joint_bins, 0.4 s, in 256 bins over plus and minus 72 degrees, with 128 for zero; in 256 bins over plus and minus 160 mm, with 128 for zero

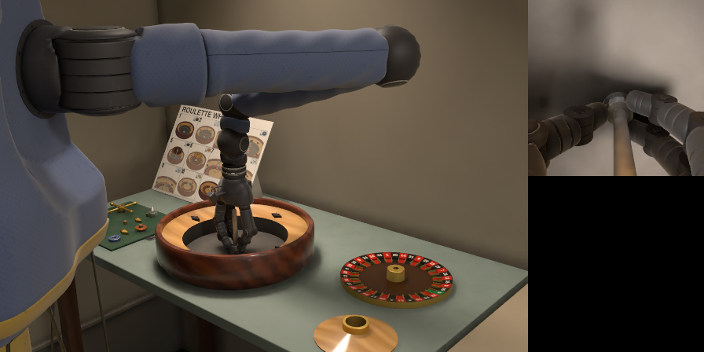R joints 89 55 -111 122 -71 -13 102, 592 -307 35, 2 1 -100, 60 80 2, 14, tips 0 -19 176, 15 19 177, -15 17 177. Torso joints 756. Base. Camera -903 -731 716, 93 22 -31, 22 -98 -3

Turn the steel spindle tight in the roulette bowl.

126 127 130 128 126 126 200 1 128 128 128 128 128 128 128 128 128 129 128 128 128
